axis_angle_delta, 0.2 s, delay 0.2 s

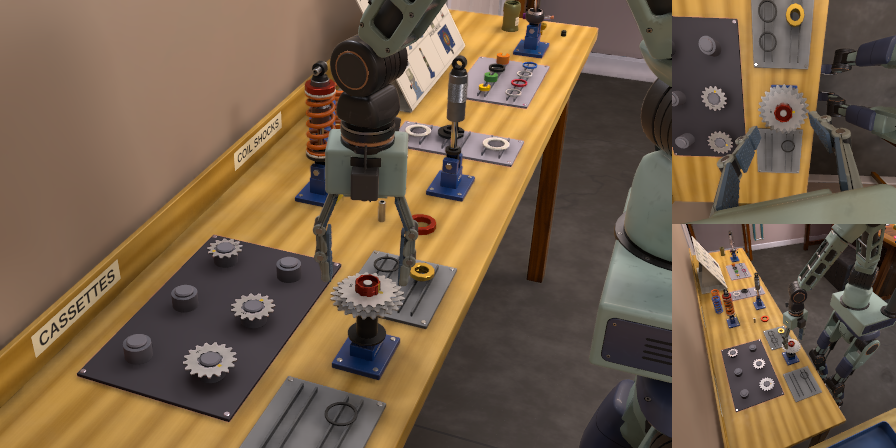R 395 52 152, 0 0 -100, -96 -29 0, 85. Base. Camera 68 949 806, 32 -79 -53, -93 -38 0

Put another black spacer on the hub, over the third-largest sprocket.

position: -1.0 8.3 -2.1; rotation: 0.00 0.00 -1.00 9.2
base: 0.0 0.0 0.0
